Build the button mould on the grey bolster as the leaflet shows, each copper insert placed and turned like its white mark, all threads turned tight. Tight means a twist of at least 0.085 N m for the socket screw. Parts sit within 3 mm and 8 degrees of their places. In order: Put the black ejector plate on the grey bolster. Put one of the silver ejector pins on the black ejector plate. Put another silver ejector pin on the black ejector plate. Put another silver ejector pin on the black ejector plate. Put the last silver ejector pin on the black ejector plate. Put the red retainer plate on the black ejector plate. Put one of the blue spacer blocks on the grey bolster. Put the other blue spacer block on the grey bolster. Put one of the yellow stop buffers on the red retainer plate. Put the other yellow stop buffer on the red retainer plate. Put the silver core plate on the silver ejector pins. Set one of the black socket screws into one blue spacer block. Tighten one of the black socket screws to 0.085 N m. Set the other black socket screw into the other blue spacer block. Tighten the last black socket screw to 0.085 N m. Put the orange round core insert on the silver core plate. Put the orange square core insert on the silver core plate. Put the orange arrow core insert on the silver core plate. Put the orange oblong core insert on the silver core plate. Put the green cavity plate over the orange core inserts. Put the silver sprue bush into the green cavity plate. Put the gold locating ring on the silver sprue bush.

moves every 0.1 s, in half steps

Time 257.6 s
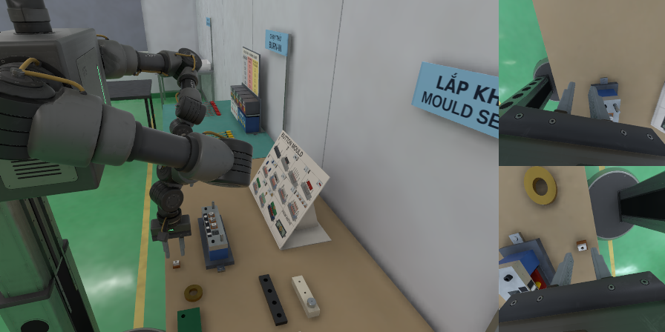C528 R439669424500600500403500475034e486574394 L437647493500600500600500492026e435547547

hold
hold
R498508501
R498520501
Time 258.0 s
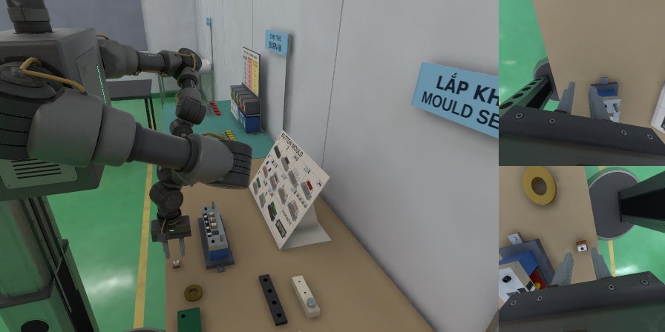C528 R439670424500600500403500475034e486574394 L437647493500600500600500492026e434547547

R498532499e490532483
R500538500e487544473
R500534500
R500522500
